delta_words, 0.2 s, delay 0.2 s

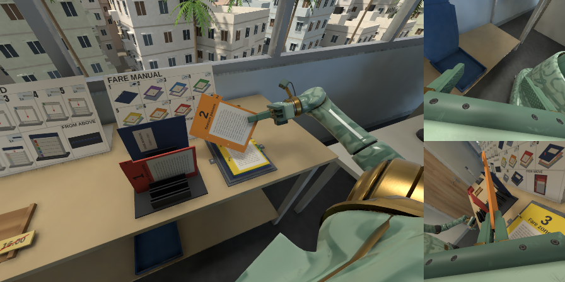R 134 326 456, -96 25 -10, 3 47 88, 5. L -355 687 -23, 55 48 68, 78 -1 -62, 110. Base. Head -37 43. Camera 1302, 0 69 73, 100 0 0

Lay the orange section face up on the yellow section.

R right 22 down 24 near 19 tipnear 16 cw 14 tipleft 8 close 5 L right 0 B500500500
